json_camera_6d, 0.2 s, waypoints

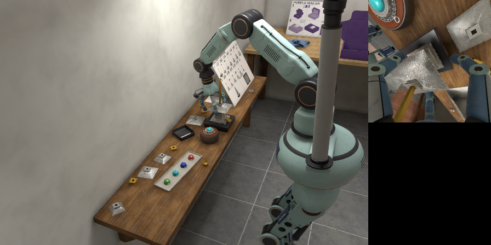R 161 -77 1703, 27 86 44, -7 -44 89, 105, tips 0 -64 147, 47 28 147, -55 32 147. Base. Camera 961, -5 -84 -54
{"arm": {"position": [0.161, -0.077, 1.703], "rotation": [-0.961, 0.270, 0.061, -0.067, -0.442, 0.895], "gripper": 0.105, "thumb": [0.000, -0.064, 0.147], "index": [0.047, 0.028, 0.147], "middle": [-0.055, 0.032, 0.147]}, "base": [0.000, 0.000, 0.000]}

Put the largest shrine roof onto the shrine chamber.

{"arm": {"position": [0.162, -0.059, 1.714], "rotation": [-0.961, 0.269, 0.058, -0.069, -0.442, 0.894], "gripper": 0.090, "thumb": [0.000, -0.058, 0.147], "index": [0.047, 0.027, 0.147], "middle": [-0.050, 0.026, 0.147]}, "base": [0.000, 0.000, 0.000]}
